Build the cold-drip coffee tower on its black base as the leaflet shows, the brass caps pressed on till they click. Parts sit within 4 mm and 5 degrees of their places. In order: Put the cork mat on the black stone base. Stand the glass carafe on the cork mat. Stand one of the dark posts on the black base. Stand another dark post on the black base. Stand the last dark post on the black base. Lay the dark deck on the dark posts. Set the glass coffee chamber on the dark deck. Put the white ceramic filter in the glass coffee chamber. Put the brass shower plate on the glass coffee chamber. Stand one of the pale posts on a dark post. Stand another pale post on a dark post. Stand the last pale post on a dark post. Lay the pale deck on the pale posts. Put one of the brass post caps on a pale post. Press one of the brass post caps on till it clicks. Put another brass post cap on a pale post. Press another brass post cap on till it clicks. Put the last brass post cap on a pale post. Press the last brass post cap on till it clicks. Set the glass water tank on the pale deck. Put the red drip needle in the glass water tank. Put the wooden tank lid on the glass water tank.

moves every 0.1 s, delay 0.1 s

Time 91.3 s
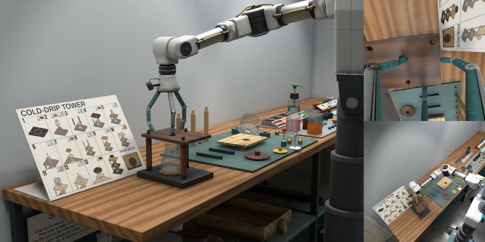C511 R486592682502600499477501597100t500444699i549528699m452529699e567496719

Rm496502500
Rt500499500
R501497498t500501501
R501490498
R501481499
R501476499
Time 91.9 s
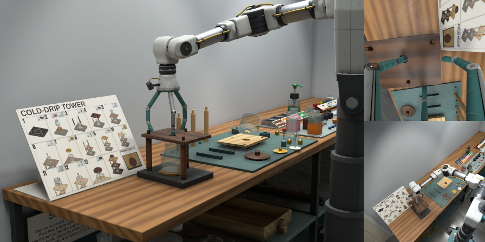C511 R486591682502600499477501597110t500438700i553531699m447531699e567496719

R500477499
R501485499
R500492499
hold
hold
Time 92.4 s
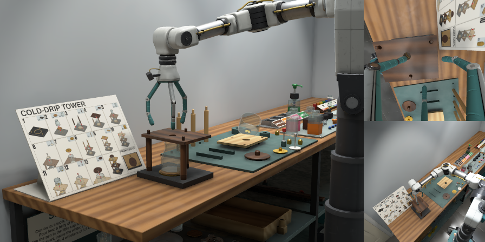C511 R486583682502600499477501597110t500439700i553531699m447531699e567492721

hold
R511496508500498501500t500502500i497498500m502498500e510495513
R522494517500495501500t500508500i492496500m507495500e518492523
R529493524500493500500t500511500i489494500m511494500
R529495524500493500500t500511500i489494500m511494500
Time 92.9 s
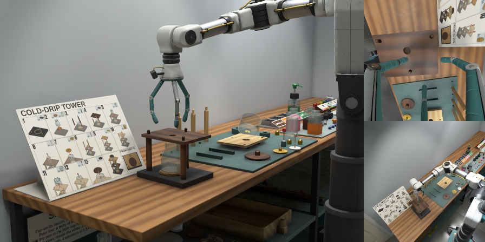C511 R490582686501600500474501596098t500444700i548528699m452528699e570491725

R526497522500494500500t500512500i490494500m511494500
R525499521500494500500t500504500i495497500m505497500
R531501526500493499500t500512498i485491498m515491498
R539503534500491499500t500501500i499499500m501499500
R546504540500489500500t500511498i489494498m511493498e546495532
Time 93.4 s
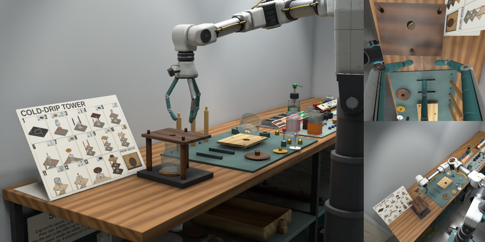C511 R503582698501600500463501593061t500461699i531518698m469518698e582490736

R549504543500488500500t500497501i506503501m494503501
R550504544500488500500
R550504544500488499500
R550504543500488499500
R550504543501488500500e554496518
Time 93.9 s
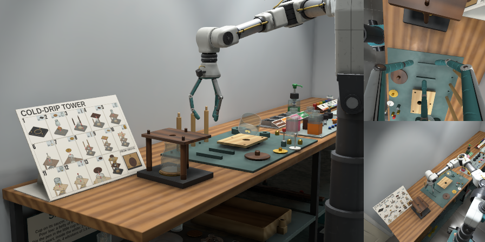C511 R525584718501600499447501585069t500459700i536520699m464520699e605488750

R550504543501488500500e555495515
R550504543500488500500e556495512
R550504544500488500500e557495509
R550505544500488500500
R550504544500488500500
